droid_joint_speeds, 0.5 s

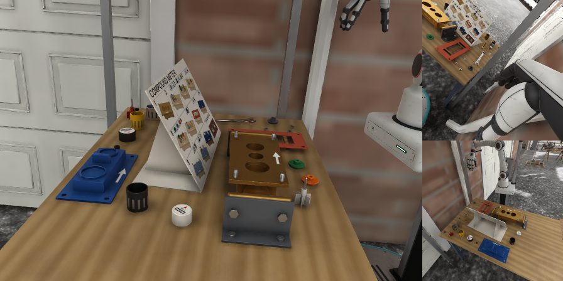R joints 106 9 90 -2 113 -145, 51 -466 381, 0 0 -100, 100 0 0, 136, tips 21 -15 175, 30 148 177, 6 149 178, -18 150 173, -40 147 146. Torso joints 575. Base. Camera 868 982 516, -13 -91 -40, -99 12 6

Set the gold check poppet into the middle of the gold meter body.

[0.00, 0.00, 0.00, 0.00, 0.00, 0.00, 0.22, 0.000, 0.000, 0.000, -0.016, 0.000, -0.002, 0.004, -0.161, -0.099, 0.004, -0.167, -0.081, 0.015, -0.138, -0.011, 0.000, 0.000, 0.000, 0.000]
